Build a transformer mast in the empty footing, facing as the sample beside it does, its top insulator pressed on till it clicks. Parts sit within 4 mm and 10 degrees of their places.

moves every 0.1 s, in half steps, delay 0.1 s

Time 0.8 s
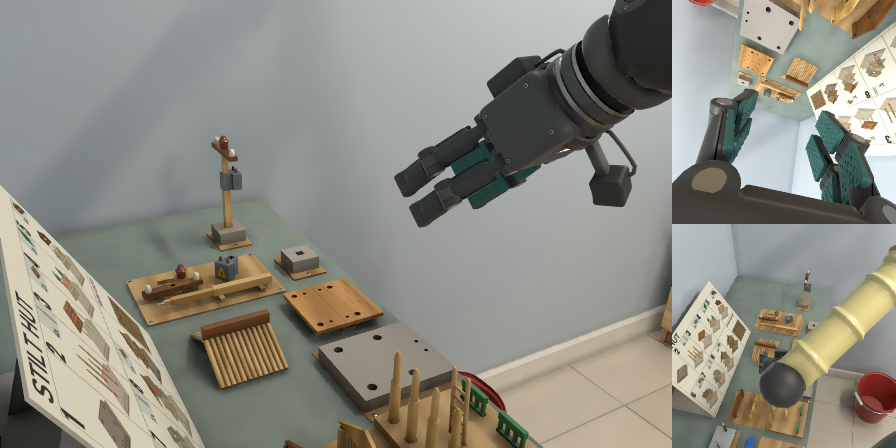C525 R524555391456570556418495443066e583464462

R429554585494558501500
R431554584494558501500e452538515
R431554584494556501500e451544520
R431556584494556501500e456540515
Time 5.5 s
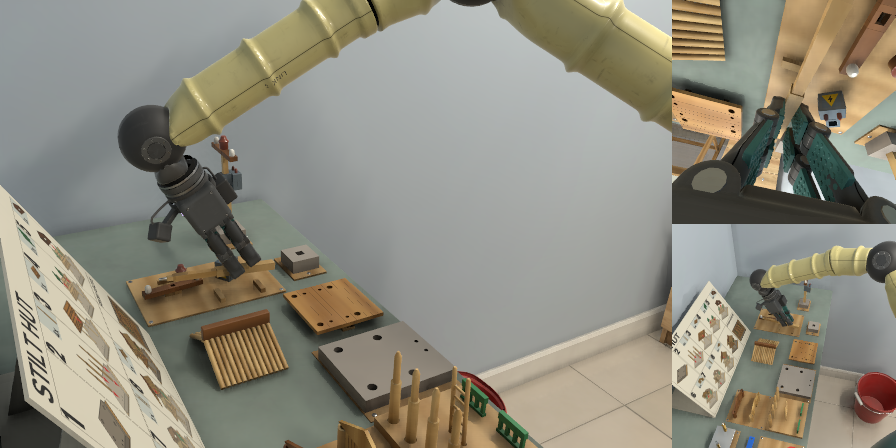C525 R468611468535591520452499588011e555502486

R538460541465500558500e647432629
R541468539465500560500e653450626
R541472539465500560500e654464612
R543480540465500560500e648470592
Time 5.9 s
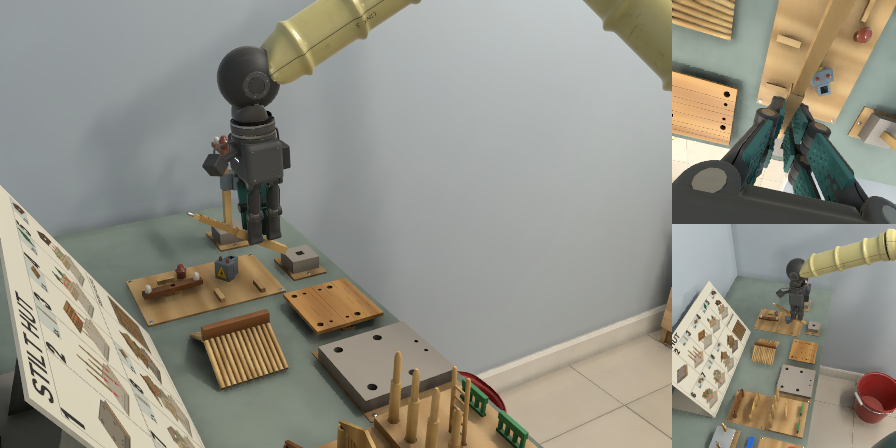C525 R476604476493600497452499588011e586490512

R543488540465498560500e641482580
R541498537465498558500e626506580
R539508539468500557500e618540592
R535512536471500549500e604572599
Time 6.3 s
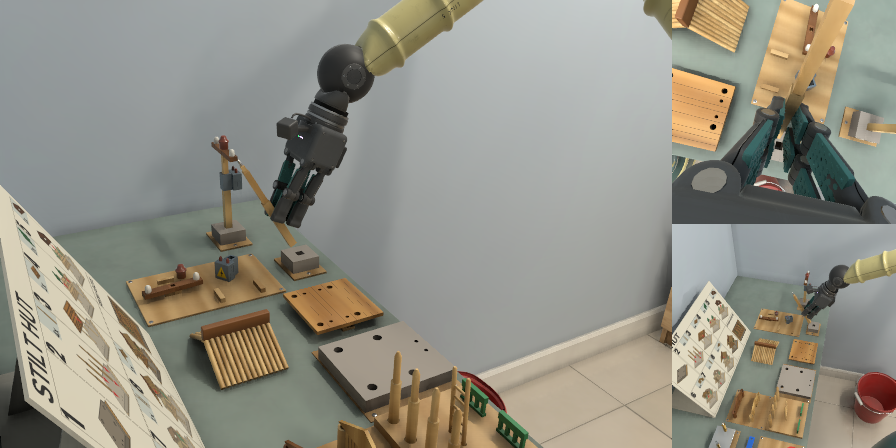C525 R486602485448580472452500588011e613491529

R531516529477500542500e593598603
R524516523480500535500e579608592
R517512516487500524500e559590568
R512508511491500514500e540566543
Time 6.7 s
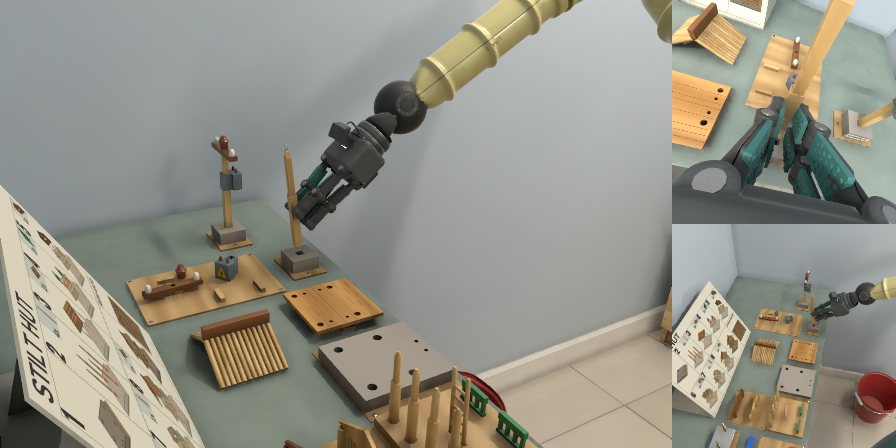C525 R491605490431561462452500588011e630510547

R506504501496500507500e522536523
Re508516510
R500500500e502502502
hold
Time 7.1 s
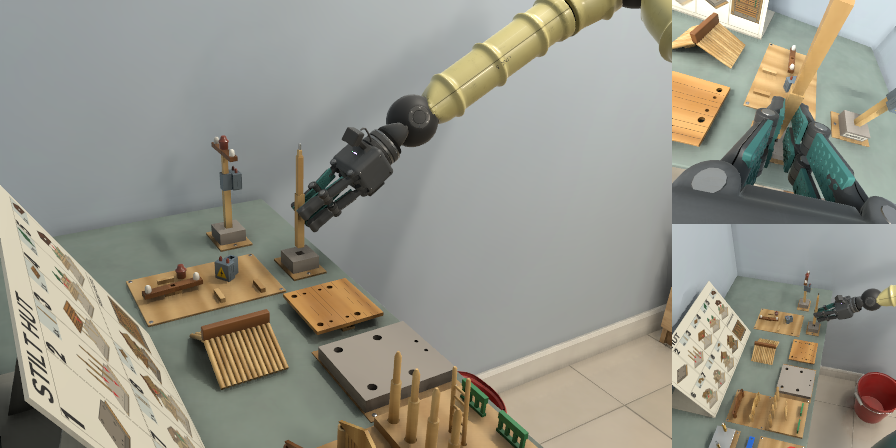C525 R492606491428557461452500588011e633515550

hold
hold
R500502498498500500500
R501504496
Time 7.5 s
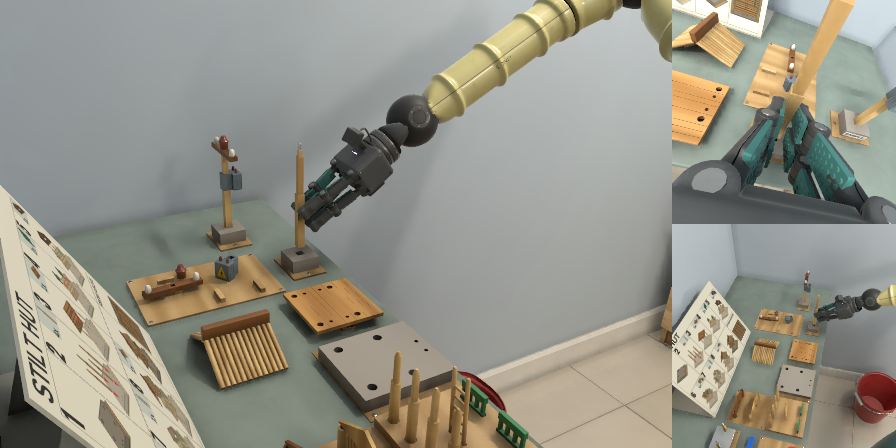C525 R492606491428557461452500588011e633516550

R500508498
R498510498
R498510498
R500510498
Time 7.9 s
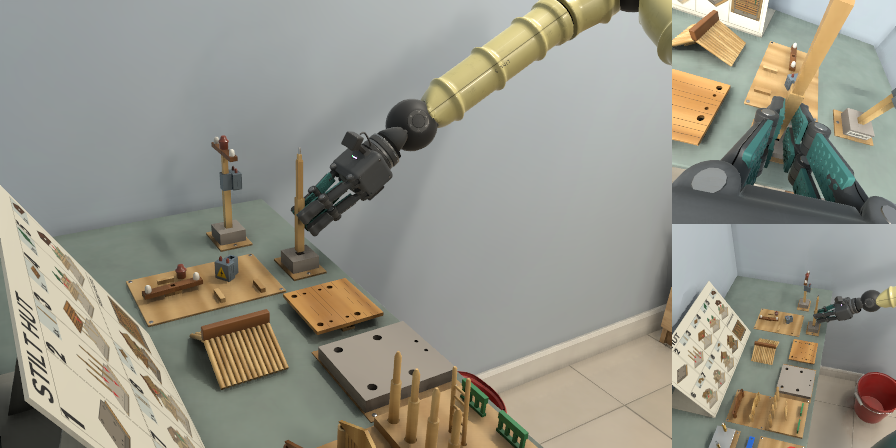C525 R492608490428557460452501588011e632517550

R500514498
R500518498
R500526498
R498526498
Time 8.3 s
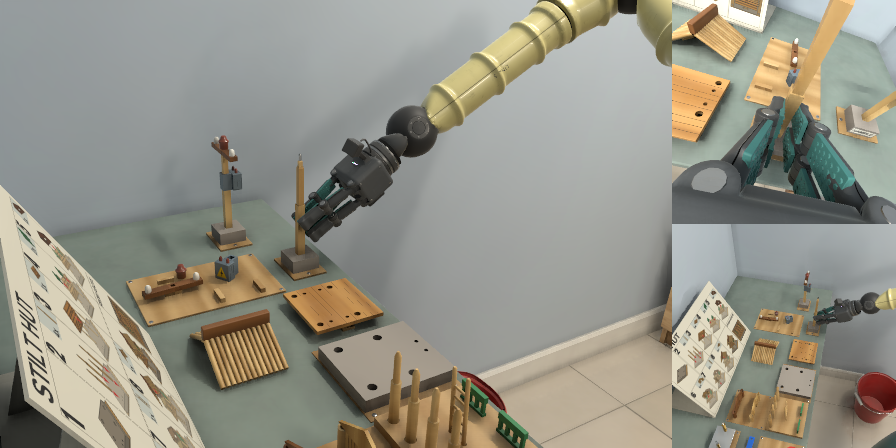C525 R492613490428557460452501588011e631518551

R498516498500500500500
R500510498
R500506498
hold
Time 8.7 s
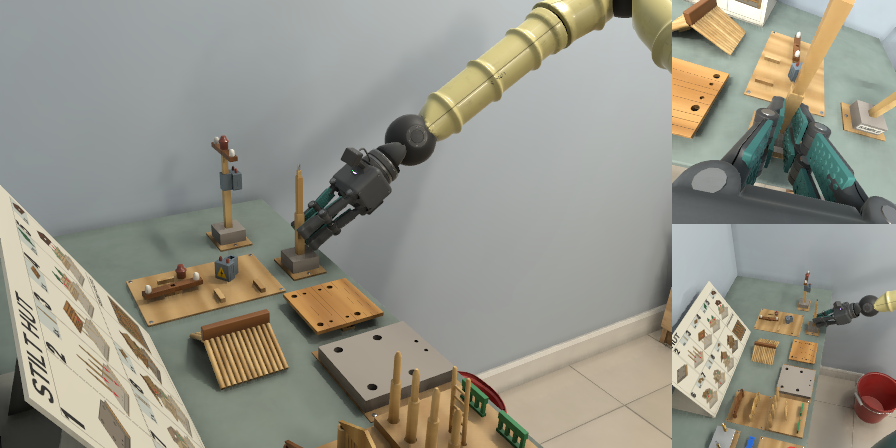C525 R492614490428557461452500588011e630519551

hold
R500504498500500498523
hold
hold
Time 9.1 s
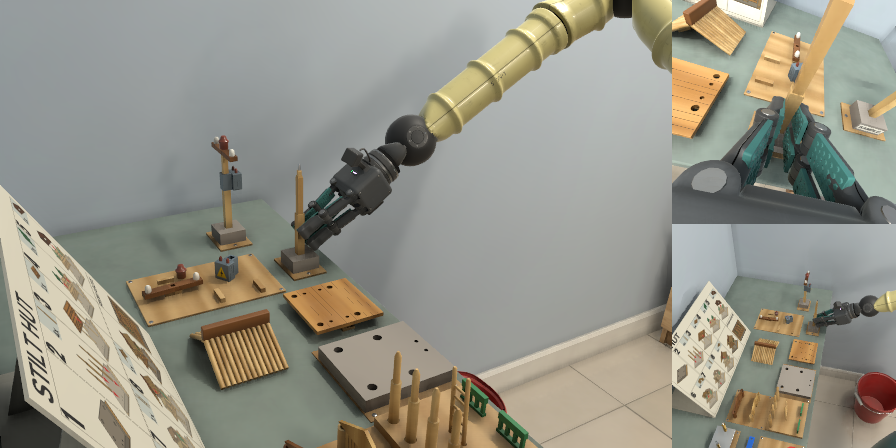C525 R493615490428557461452501588023e629519551

hold
hold
hold
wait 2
R504496501
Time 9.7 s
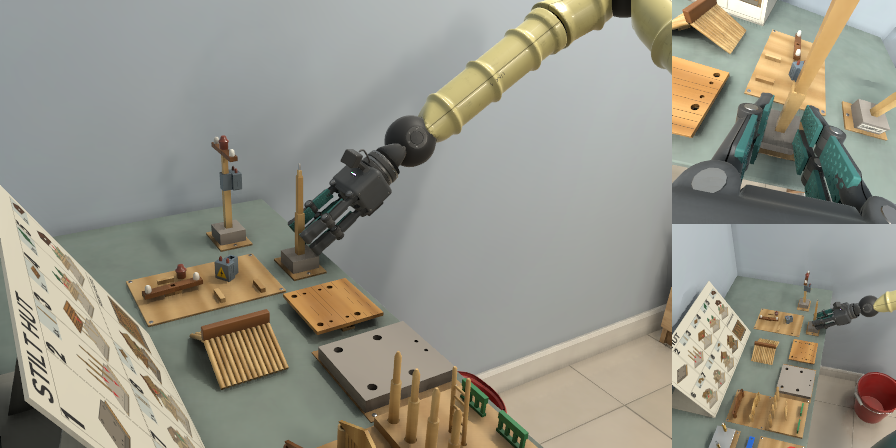C525 R493615490428557461452501588034e629519551

R509490506500498500500
R517476516502494500500
R521464529508488500526e554524517
R516448540514476501500e560548525
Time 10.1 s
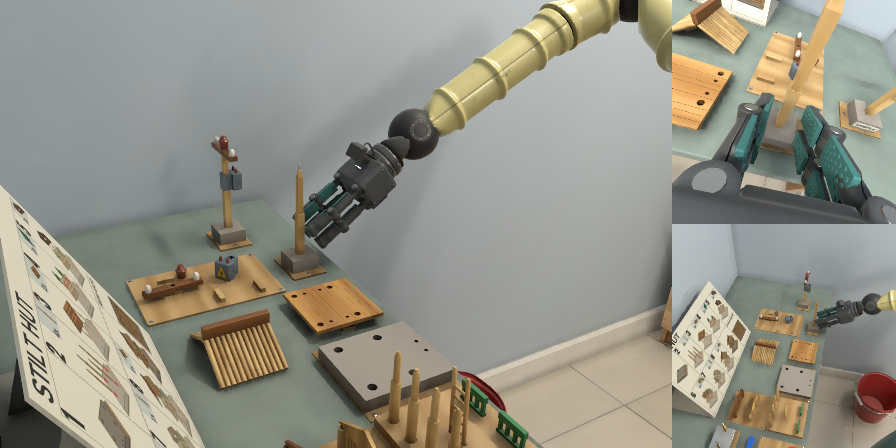C525 R496610494430558459448498586035e637522554

R507438546520462500500
R495428552528452502500
R486426548532444503500
R475430532534440503500
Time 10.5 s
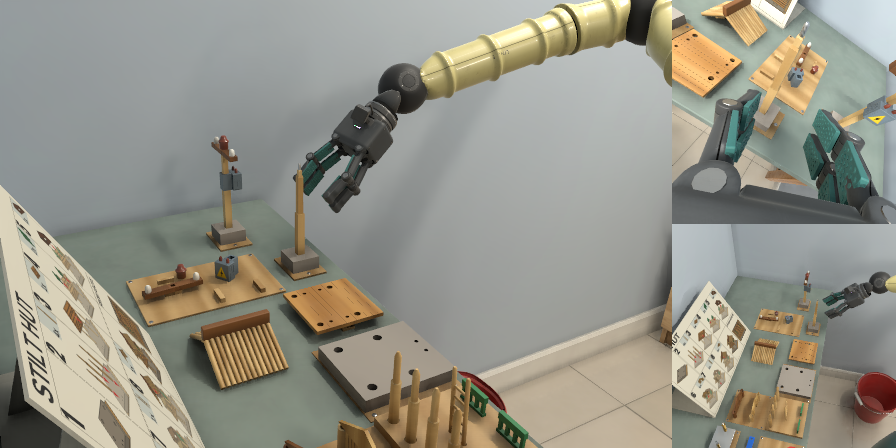C525 R495596504445566450423483562060e642532558

R468434518534440503500
R460440504534440503500
R458452493534440503500
R456464485534440503500
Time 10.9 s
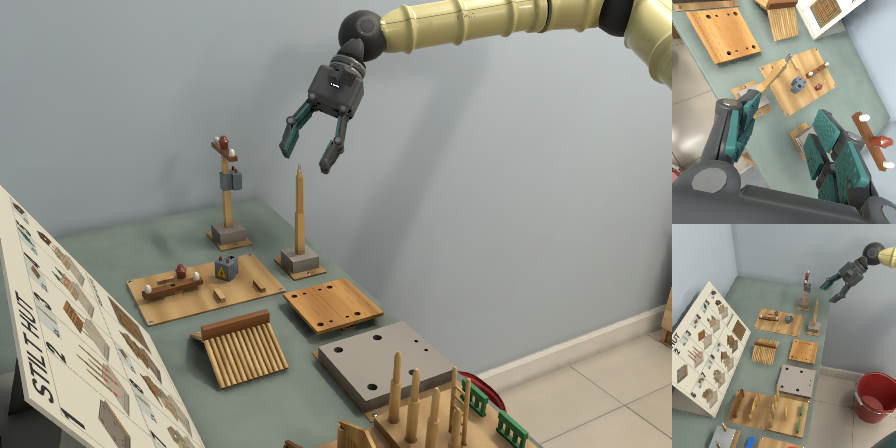C525 R487583507469580448405470511060e626525553

R454472474534440503500
R452484464534440503500
R452496457534442503500
R453510451536442503500
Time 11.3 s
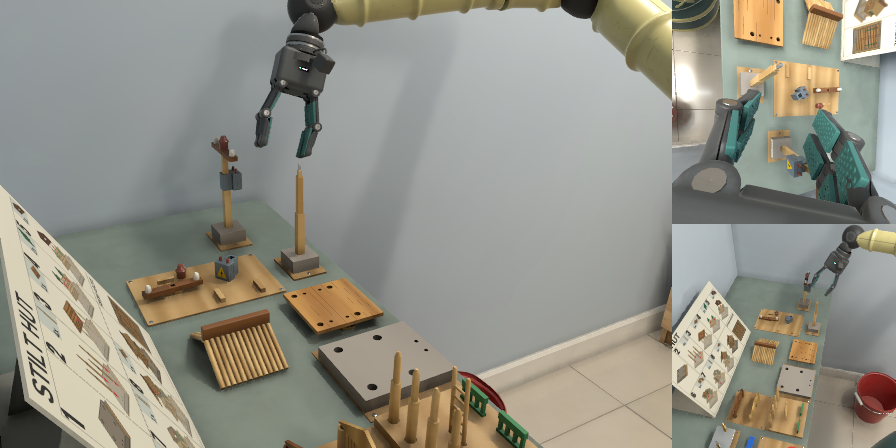C525 R478580501485590458410471468060e605518543

R456524448536442503500
R459538442534442503500
R460554438534440503500
R466572438534442505500
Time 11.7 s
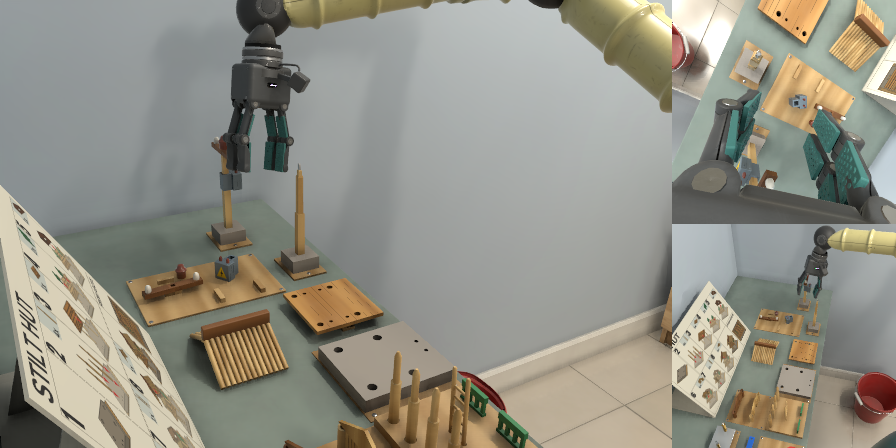C525 R469588489498598478434483427060e586514530

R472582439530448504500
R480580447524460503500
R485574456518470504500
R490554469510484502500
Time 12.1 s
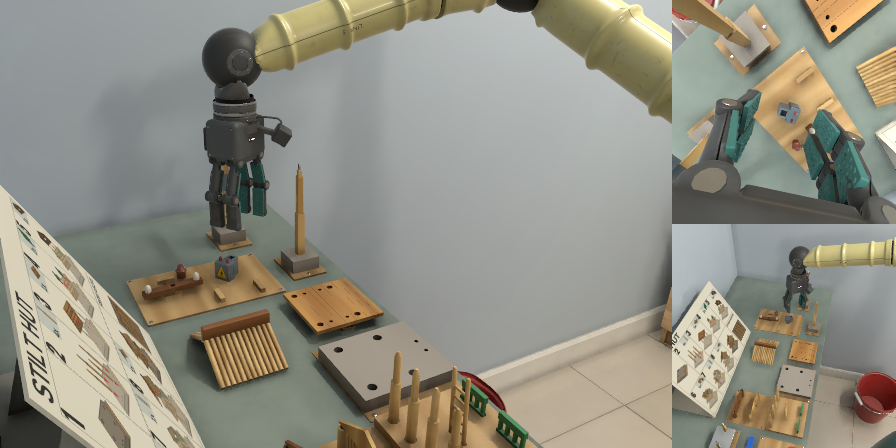C525 R464605478500600496461497408060e573515521

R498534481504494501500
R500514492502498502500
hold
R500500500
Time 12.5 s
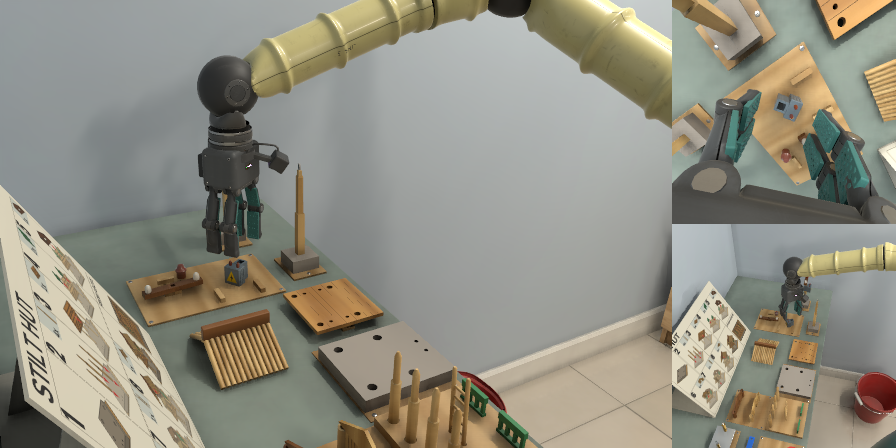C525 R464609476499600498464498407060e570516520

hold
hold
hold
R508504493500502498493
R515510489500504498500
